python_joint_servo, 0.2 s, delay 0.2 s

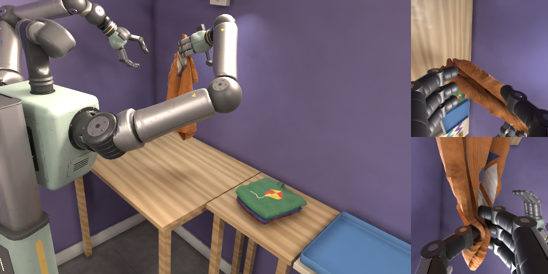R joints 129 57 -92 87 -50 53 -7, 579 -170 560, 24 88 -42, -97 23 -8, 2, tips 0 -6 143, 23 6 145, 0 13 147, -23 7 145. L joints 145 35 -95 109 -63 20 -22, 528 21 506, 56 -44 -71, 71 -20 68, 57, tips 0 38 145, 23 -37 147, 0 -37 146, -23 -37 147. Torso joints 674. Base. Camera -514 -851 788, 80 41 -43, 48 -87 6
right.servo_j([2.254, 0.990, -1.609, 1.510, -0.867, 0.921, -0.115])
right.gripper.move(0.002)
right.move_thumb(0.000, -0.006, 0.143)
right.move_index(0.023, 0.006, 0.145)
right.move_middle(0.000, 0.013, 0.147)
right.move_ring(-0.023, 0.007, 0.145)
left.servo_j([2.529, 0.615, -1.666, 1.894, -1.105, 0.351, -0.390])
left.gripper.move(0.057)
left.move_thumb(0.000, 0.038, 0.145)
left.move_index(0.023, -0.037, 0.147)
left.move_middle(0.000, -0.037, 0.146)
left.move_ring(-0.023, -0.037, 0.147)
torso.move(0.674)
base.move(0.000, 0.000, 0.000)

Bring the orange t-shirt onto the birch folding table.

right.servo_j([2.253, 0.989, -1.610, 1.510, -0.867, 0.921, -0.115])
right.gripper.move(0.000)
right.move_thumb(0.000, 0.001, 0.139)
right.move_index(0.023, 0.004, 0.144)
right.move_middle(0.000, 0.004, 0.144)
right.move_ring(-0.023, 0.006, 0.144)
left.servo_j([2.513, 0.622, -1.664, 1.880, -1.091, 0.366, -0.401])
left.gripper.move(0.061)
left.move_thumb(0.000, 0.040, 0.145)
left.move_index(0.023, -0.039, 0.147)
left.move_middle(0.000, -0.039, 0.146)
left.move_ring(-0.023, -0.039, 0.147)
